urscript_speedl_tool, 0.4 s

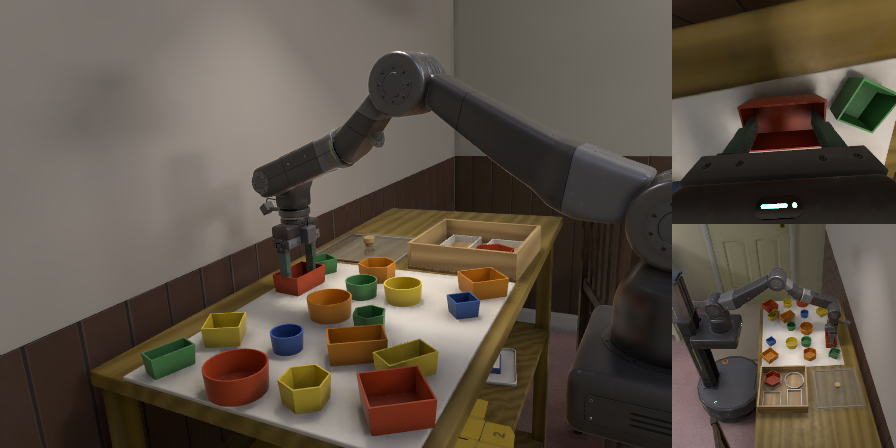R -106 383 1118, 0 100 0, 56 0 83, 77. Base. Camera 1243, -1 24 97, 100 6 0

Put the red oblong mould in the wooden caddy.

speedl(in_tool([-0.007, 0.014, -0.116, 0.00, 0.00, 0.00]), a=5)
rq_move(71)
set_base([0.000, 0.000, 0.000])
